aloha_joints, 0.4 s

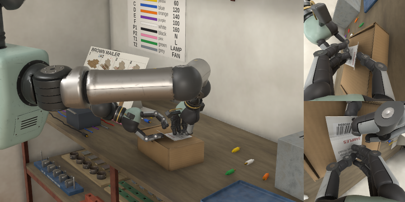R joints 98 61 -103 93 -54 19 58, 610 -276 949, 24 48 -84, 27 80 54, 0, tips 0 -4 143, 23 2 146, 0 9 148, -23 1 146. L joints 74 16 -101 101 -2 -27 104, 535 -243 962, 43 -83 -35, -51 9 -85, 14, tips 0 13 143, 23 -28 147, 0 -18 142, -23 -28 146. Torso joints 712. Base. Camera -782 -1252 1591, 75 60 -30, 62 -78 -1
[1.290, 0.273, -1.761, 1.769, -0.035, -0.470, 1.812, 0.11, 0.000, 0.013, 0.143, 0.023, -0.028, 0.147, 0.000, -0.018, 0.142, -0.023, -0.028, 0.146, 1.703, 1.066, -1.802, 1.631, -0.940, 0.331, 1.014, 0.00, 0.000, -0.004, 0.143, 0.023, 0.002, 0.146, 0.000, 0.009, 0.148, -0.023, 0.001, 0.146, 0.712, 0.000, 0.000, 0.000]

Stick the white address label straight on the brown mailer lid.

[1.290, 0.268, -1.760, 1.763, -0.037, -0.468, 1.815, 0.11, 0.000, 0.005, 0.142, 0.023, -0.028, 0.147, 0.000, -0.025, 0.143, -0.023, -0.028, 0.146, 1.691, 1.061, -1.809, 1.633, -0.929, 0.313, 1.012, 0.00, 0.000, -0.002, 0.143, 0.023, -0.001, 0.146, 0.000, 0.003, 0.145, -0.023, 0.001, 0.146, 0.711, 0.000, 0.000, 0.000]
